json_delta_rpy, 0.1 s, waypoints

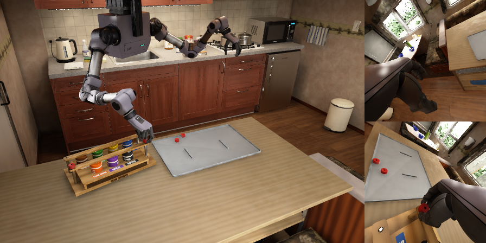R 528 -432 964, 0 -1 -100, 94 34 0, 17, tips 15 31 124, 22 64 125, 5 63 125, -12 41 57, -27 39 52. L 539 459 1214, 0 0 -100, -100 -1 0, 66, tips 15 -6 125, 24 -88 125, 5 -87 126, -11 -40 66, -27 -38 59. Base. Camera 1321 -1232 1673, -51 72 -48, 81 58 1

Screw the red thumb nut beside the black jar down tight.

{"right": {"position": {"x": 0.7, "y": -0.6, "z": 0.0}, "rotation": {"roll": -0.3, "pitch": -0.4, "yaw": -50.0}, "grip": 0.02, "thumb": {"thumb_x": 3.6, "thumb_y": 26.3, "thumb_z": -10.2}, "index": {"index_x": -1.0, "index_y": -16.8, "index_z": -5.9}, "middle": {"middle_x": 0.0, "middle_y": -11.8, "middle_z": -5.0}, "ring": {"ring_x": -0.1, "ring_y": 1.7, "ring_z": -1.5}, "little": {"little_x": -0.1, "little_y": 1.5, "little_z": -1.7}}, "left": {"position": {"x": 0.5, "y": -0.7, "z": -0.5}, "rotation": {"roll": 0.1, "pitch": 0.0, "yaw": 0.0}, "grip": 0.70, "thumb": {"thumb_x": 0.0, "thumb_y": 0.1, "thumb_z": -0.2}, "index": {"index_x": 0.3, "index_y": -0.6, "index_z": 0.0}, "middle": {"middle_x": 0.0, "middle_y": -0.1, "middle_z": -0.8}, "ring": {"ring_x": -0.4, "ring_y": 0.0, "ring_z": -0.8}, "little": {"little_x": -0.1, "little_y": -0.1, "little_z": 0.1}}, "base": {"forward": -0.4, "left": 0.1, "turn_left": 0.0}}
